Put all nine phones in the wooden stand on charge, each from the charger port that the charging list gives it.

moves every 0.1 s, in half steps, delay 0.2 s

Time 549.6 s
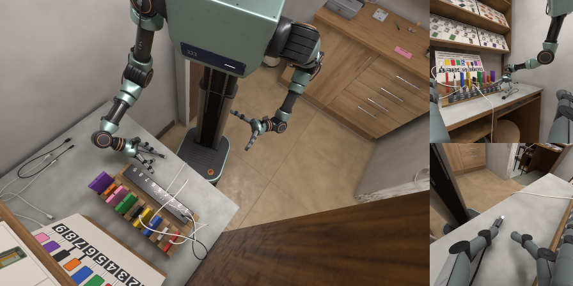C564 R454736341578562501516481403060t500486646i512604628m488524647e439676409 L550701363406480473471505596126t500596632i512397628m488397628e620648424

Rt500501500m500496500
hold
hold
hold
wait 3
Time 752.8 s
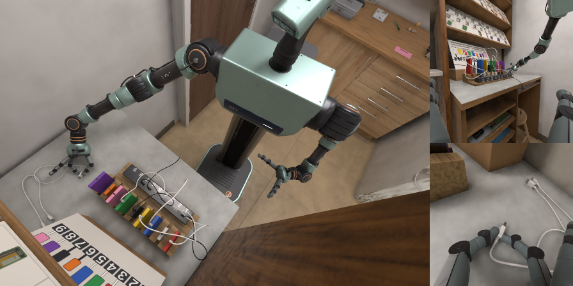C564 R375743317497566425407471479048t500488644i512604628m488504644e445675390 L584726318403480489488505599126t500596632i512397628m488397628e664673365

Rt500510495
Rt500512494
Rt500512494
Rt500513493
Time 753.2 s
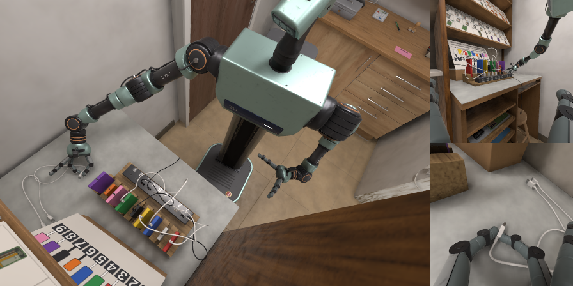C564 R375743317497566425407471479049t500487645i512604628m488504643e445675390 L584726318403480489488505599126t500596632i512397628m488397628e664673365

Rt500514493
hold
hold
hold
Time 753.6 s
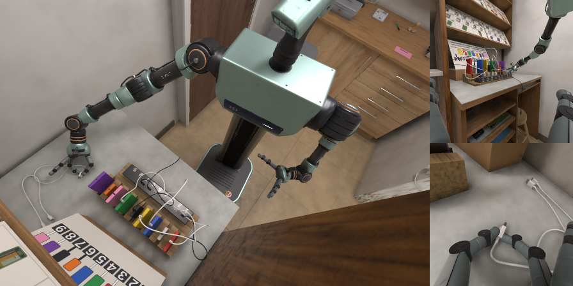C564 R375743317497566425407471479048t500489644i512604628m488505643e445675390 L584726318403480489488505599126t500596632i512397628m488397628e664673365

R497474503502500499500
R494448502500502497500
R498422501501500492500
R507406499504500486500
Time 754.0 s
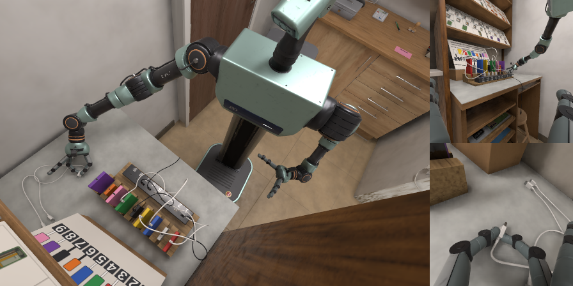C564 R374739317497566425406472479047t500490644i512604628m488505643e444675391 L584726318403480489488505599126t500596632i512397628m488397628e664673365

R516400500507500481500
R521398501509500477500
R522398505515502474500
R523396512519504473500
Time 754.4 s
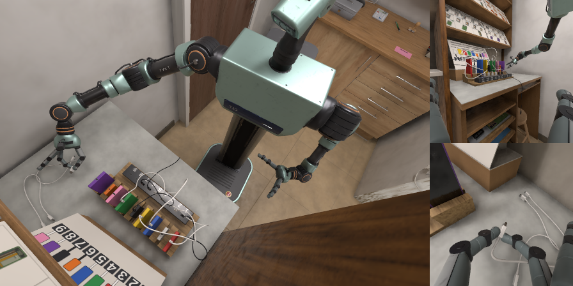C564 R376720317504569428404483479047t500490644i512604628m488505643e441669400 L584726318403480489488505599126t500596632i512397628m488397628e664673365

R519400523522508476500
R513400528523512478500
R508402535525516480500
R502402537523518484500
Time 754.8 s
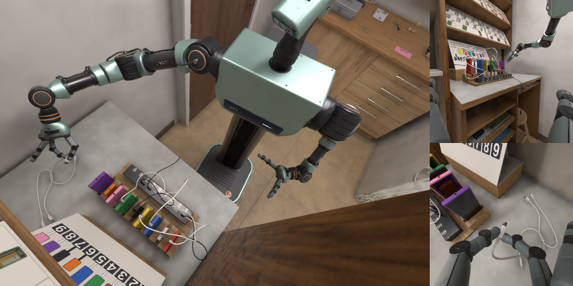C564 R380698321514577438402504483047t500490644i512604628m488505643e436659404 L584726318403480489488505599126t500596632i512397628m488397628e664673365

R496404539521520488500
R495408541517520489500
R493406542514522491500
R492406540511522494500
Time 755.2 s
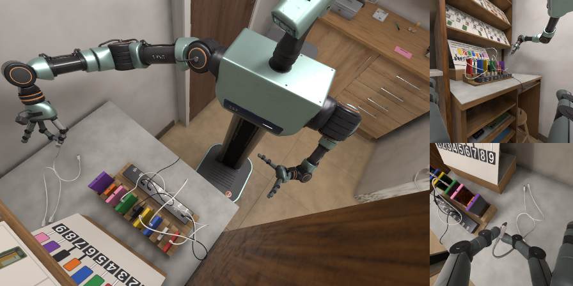C564 R380677329516585449402518499047t500490644i512604628m488505643e432649405 L584726318403480489488505599126t500596632i512397628m488397628e664673365

R492404540506522495500
R494404539502522496500
R498404535498520494500
R503402532495518494500
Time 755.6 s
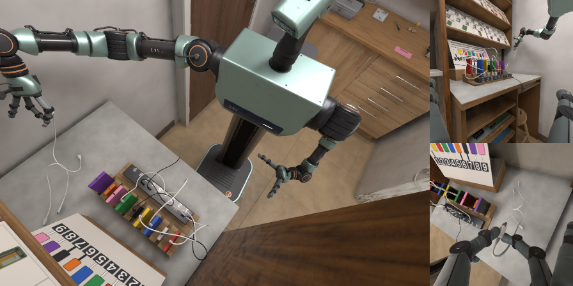C564 R377657338512587453404522517047t500490644i512604628m488505643e430639407 L584726318403480489488505599126t500596632i512397628m488397628e664673365

R512402527491518495500
R521402522488516495500
R533406512488512492500
R545408504487508490500
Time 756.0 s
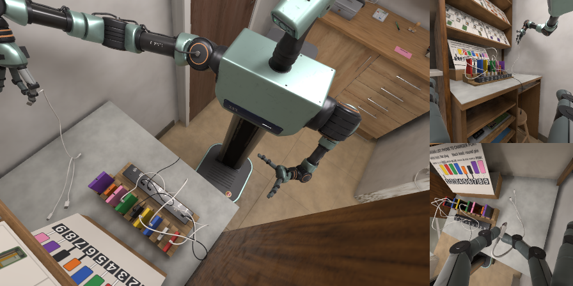C564 R378636345508584447408527529047t500490644i512604628m488506643e430631411 L584726318403480489488505599126t500596632i512397628m488397628e664673365

R556418492487504490500
R562432487488500489500
R557450487491498489500
R544468490495498494500
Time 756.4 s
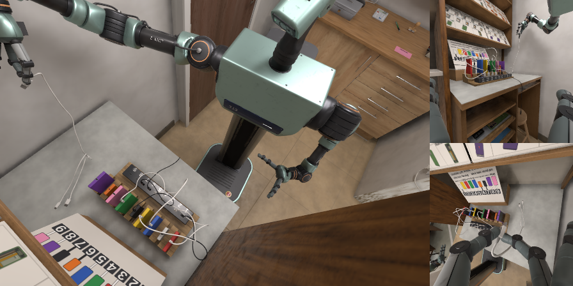C564 R388617344510578438412536531047t500490644i512604628m488506643e430626413 L584726318403480489488505599126t500596632i512397628m488397628e664673365

R526482494497498497500
hold
R502498499499500498500
hold
